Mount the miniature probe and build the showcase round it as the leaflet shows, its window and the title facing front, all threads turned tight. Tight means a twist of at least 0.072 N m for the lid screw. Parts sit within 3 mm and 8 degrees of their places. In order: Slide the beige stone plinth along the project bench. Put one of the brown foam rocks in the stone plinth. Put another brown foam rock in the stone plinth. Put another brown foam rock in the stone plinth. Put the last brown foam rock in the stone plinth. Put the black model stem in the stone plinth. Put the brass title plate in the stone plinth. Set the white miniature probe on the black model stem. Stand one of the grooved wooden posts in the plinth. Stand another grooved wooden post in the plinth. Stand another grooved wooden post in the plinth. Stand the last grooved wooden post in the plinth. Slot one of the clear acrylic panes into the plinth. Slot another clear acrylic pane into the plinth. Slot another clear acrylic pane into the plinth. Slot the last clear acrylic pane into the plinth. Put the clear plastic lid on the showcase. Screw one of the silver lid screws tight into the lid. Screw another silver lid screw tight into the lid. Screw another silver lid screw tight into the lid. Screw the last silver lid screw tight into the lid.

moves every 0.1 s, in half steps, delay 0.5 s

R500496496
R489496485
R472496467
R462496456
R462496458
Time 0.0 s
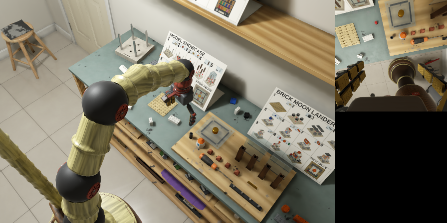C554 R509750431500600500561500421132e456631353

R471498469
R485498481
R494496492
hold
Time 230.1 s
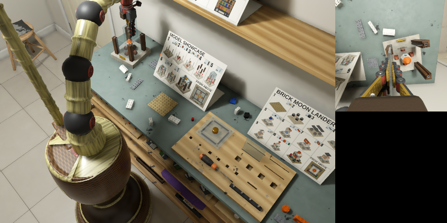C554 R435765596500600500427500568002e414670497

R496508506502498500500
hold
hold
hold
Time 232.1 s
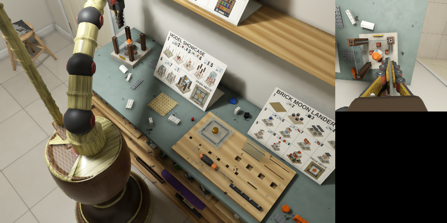C554 R420768616500600500418500558002e409685511

hold
hold
R498524496
R498552496
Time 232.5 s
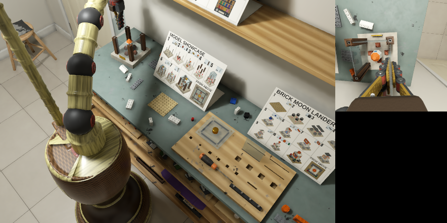C554 R419771616500600500418500558002e409686511

R500578496
R500582498
R500588496
R498584496
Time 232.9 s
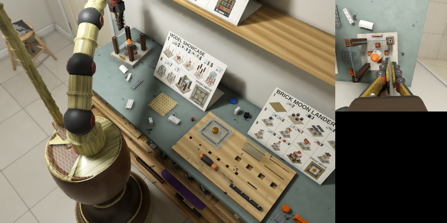C554 R420773616500600500418500558002e409686511

R500568496
R500550496
R500524496
hold
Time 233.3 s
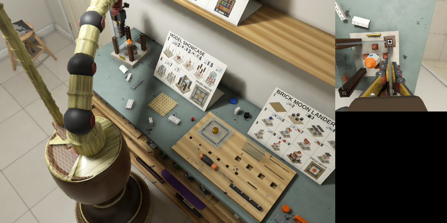C554 R420791616500600500418500558002e409693514

hold
R500502496500500500510
R498502496500500500508
hold
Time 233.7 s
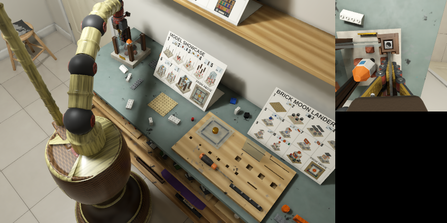C554 R419802616500600500418500558002e409698516

hold
hold
hold
hold
R500492494
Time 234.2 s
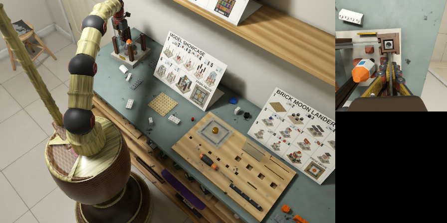C554 R420802616500600500418500558002e409698516

hold
hold
hold
hold
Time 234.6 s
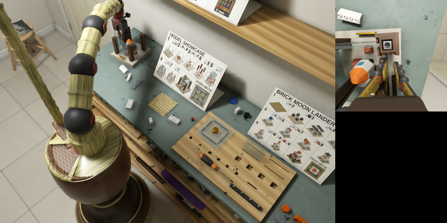C554 R419803616500600500418500558014e409698516

R500460496
R500420496500500500508
R500370498
R502352490
R519370473500506500500
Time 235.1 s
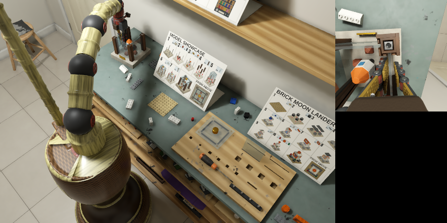C554 R419803616500600500418500558014e409698516

R540410450500512500500
R563446427500516500500
R580462410500518500500
R587474400498520500500
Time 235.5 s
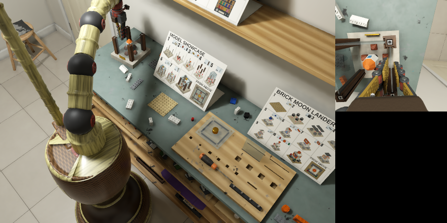C554 R420781616500600501418500558014e409688512

R587480398498520500500
R585486400498520500500
R587488400498522500500
R587488398498522500500
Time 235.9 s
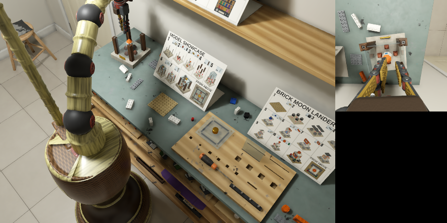C554 R432768602500600501425499566022e414672499

R589490398498522498500
R587492398498524498500
R587492398498524500500
R587492400498526500500
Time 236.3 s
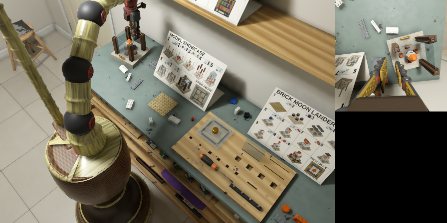C554 R450765582499600501436499577022e420661485

R589494400498526498500
R587494400498526498500
R587494398498526500500
R587496398498526500500
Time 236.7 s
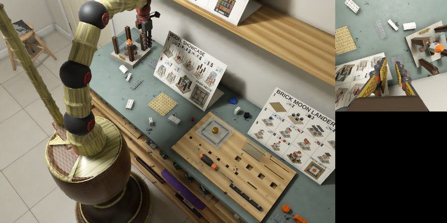C554 R468764561500600501450499586022e426654472

R589498400498526498500
R589498400498526498500
R589498400498526498500
R589496400498526498500
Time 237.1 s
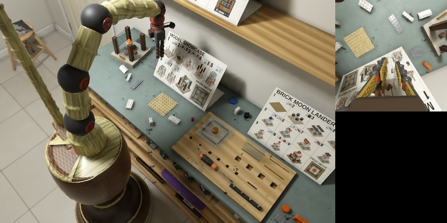C554 R486763540499600501467499594022e431650461

R589496400498528498500
R589498400498528500500
R589500400498526500500
R589500400498526498500
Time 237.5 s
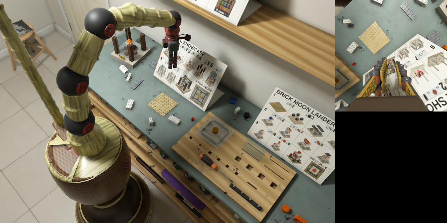C554 R504764519500600501485499599022e437648452

R589502400498526498500
R587502400498526498500
R589502400498526498500
R589502400498526498500
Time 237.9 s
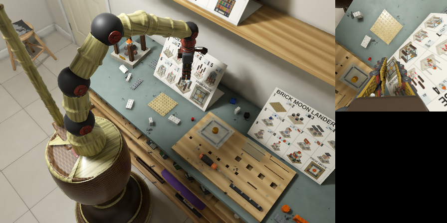C554 R523764499499600501505499600022e444649446

R589504400500524498500
R587504400500524498500
R587506402498524498500
R587506402498524498500
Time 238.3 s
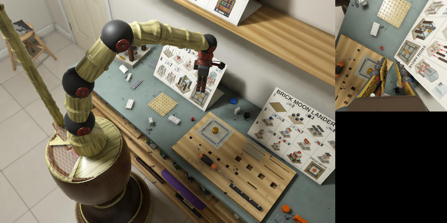C554 R541765478499600500523500597022e453652439

R587508402498524498500
R587508402498522498500
R585512404498522498500
R586514406498520498500
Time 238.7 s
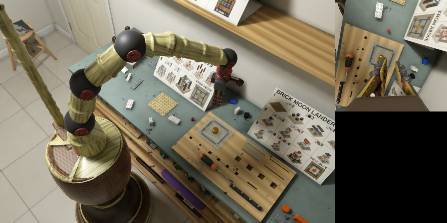C554 R559766457500600501540499592022e465657433

R584518406498520498500
R582524408498518498500
R574532415500518498500
R553540438500514498500
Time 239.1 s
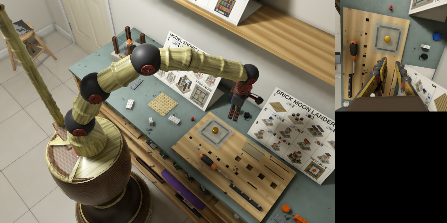C554 R578769437500600501555500584022e478667425

R530542465498510498500
R511530488
R500516500
R496506502
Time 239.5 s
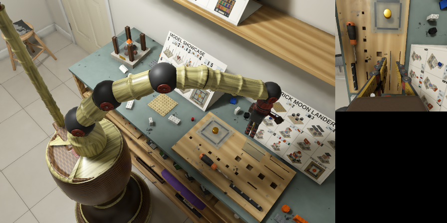C554 R595774417499600501566500575022e492682416

R496502502500500498500
hold
hold
hold
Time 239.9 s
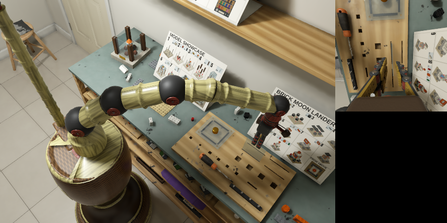C554 R600782412499600500569500572022e496689414

hold
R494494502
R494494504
R494496506
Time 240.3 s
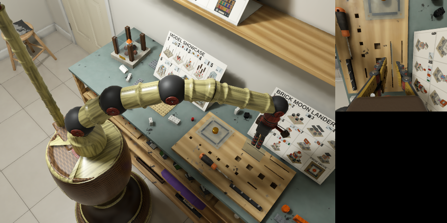C554 R600782412500600500569500572022e496689414

hold
hold
hold
R496516500
R496538500
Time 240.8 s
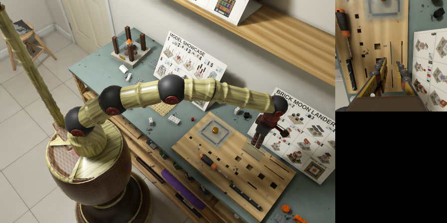C554 R599782413500600500569500572022e496688415

R496564500
R498574500
R496580500
R498574500
R496558500
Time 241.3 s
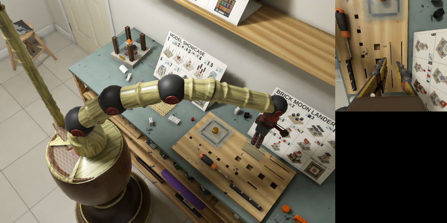C554 R599785413500600500569500572022e497690415

R496540500500500498478
R496520500
R496506500
hold
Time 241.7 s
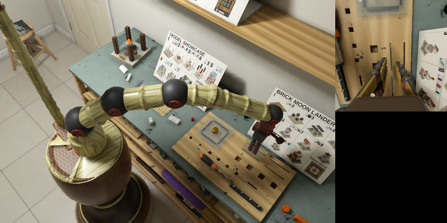C554 R599801413500600500569500572022e500697415

hold
hold
hold
hold
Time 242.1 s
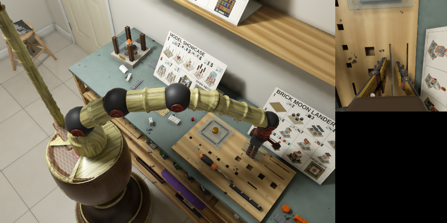C554 R599810413500600500569500572022e501700415

hold
R496474502
R494448502
R488418499
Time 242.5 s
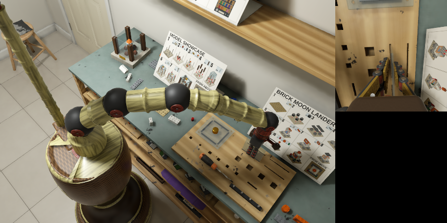C554 R599810413500600500569500572003e501700415

R474406499
R448398504500498502500
R417404514
R394422533500498502500
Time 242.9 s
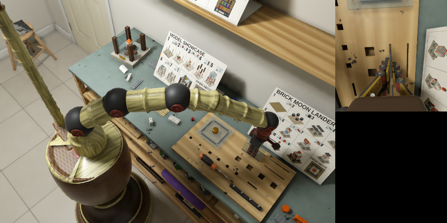C554 R599807413500600500569500572002e500697415

R382442549
R381460563500498502500
R385468569
R386476577500498504500
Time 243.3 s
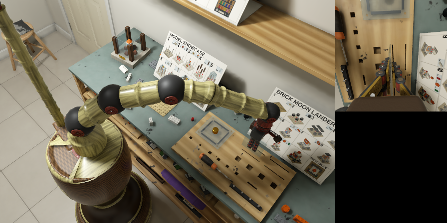C554 R592789413501600500568500573002e489680415

R388480581
R390484585502498502500
R392484587502496502500
R394486591
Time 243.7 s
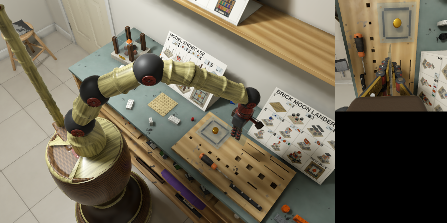C554 R569778424502600500568499574002e470661420

R395488595
R399490597500498502500
R401490598
R403490600502496502500
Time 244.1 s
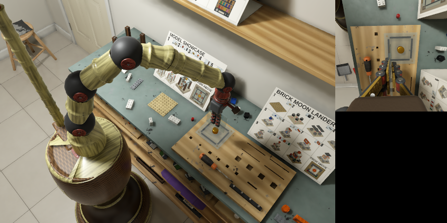C554 R547774441501600500567499575002e453651426

R405492600
R407492602
R409494604502498504500
R411492606
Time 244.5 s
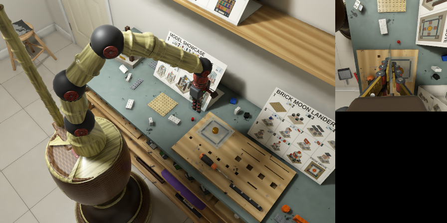C554 R526772461501600499565500576002e440646432

R413494606502498502500
R415492606502496502500
R417494608
R419492610
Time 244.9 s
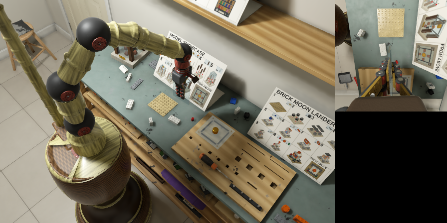C554 R507771482501600499564500577002e431643437

R421494610502498502500
R425494613
R425494613504498502500
R427494615504498500500
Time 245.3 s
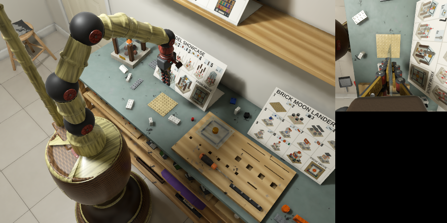C554 R489770504501600499563500578002e426643444

R428492617502496500500
R432492619
R436494621502498502500
R438494621
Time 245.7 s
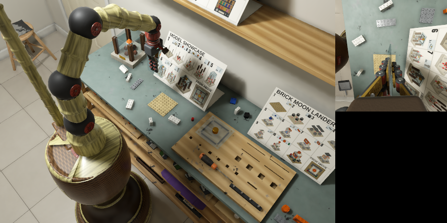C554 R473769528500600499562501579002e423646454

R440494621504498502500
R444492624
R448492626502498500500
R454492628502498500500
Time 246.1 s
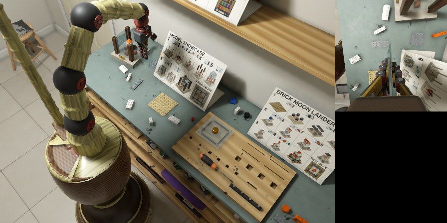C554 R459768552501600499560500580002e421651469

R460494626
R473494615504498500500
R481494603
R492494592
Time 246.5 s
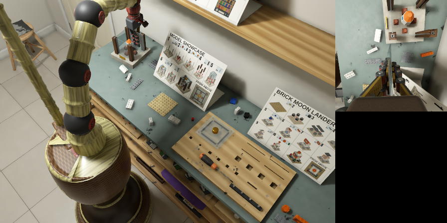C554 R447767578500600499560501580002e419661486

R500496578
R505500556502498500500
R505506528
R502506506
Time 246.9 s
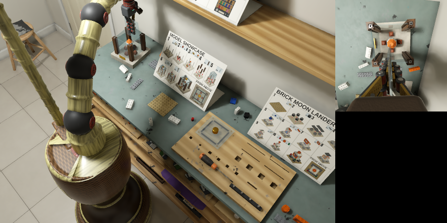C554 R440766604500600499558501581002e418678504

hold
hold
hold
hold
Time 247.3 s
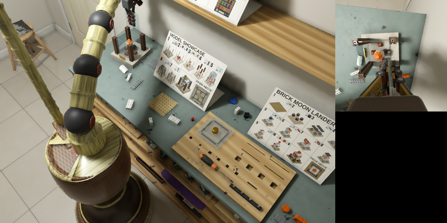C554 R440766619500600500558500582002e419695516

R502500494
R502498490
hold
R500494492
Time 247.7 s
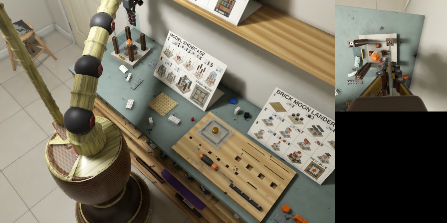C554 R441767620500600500558500582002e419695515

hold
hold
R498502492
R498504490
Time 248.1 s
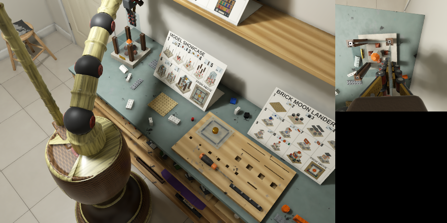C554 R441768619500600500558500582002e419695515

R498506490
R500508492
R500510496500500500500
R500510496
